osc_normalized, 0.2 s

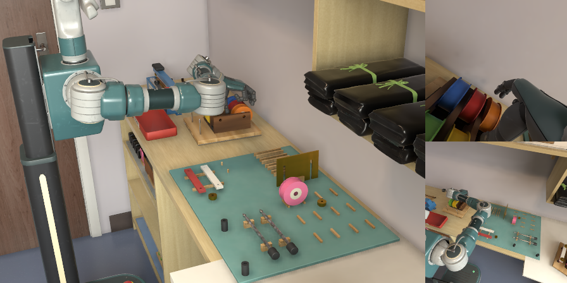R 621 155 103, 21 -1 -98, 97 -7 21, 81, tips 15 -1 124, 24 95 125, 6 95 125, -10 40 66, -22 39 60. Base. Camera -57 -1569 833, 28 86 -43, 94 -33 -4

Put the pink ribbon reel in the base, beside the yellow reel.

[0.000, 0.000, 0.000, 0.000, 0.000, 0.000, -0.69, 0.000, 0.000, 0.000, 0.000, 0.000, 0.000, 0.000, 0.000, 0.000, 0.000, 0.000, 0.000, 0.000, 0.000, 0.000, 0.000, 0.000, 0.000]
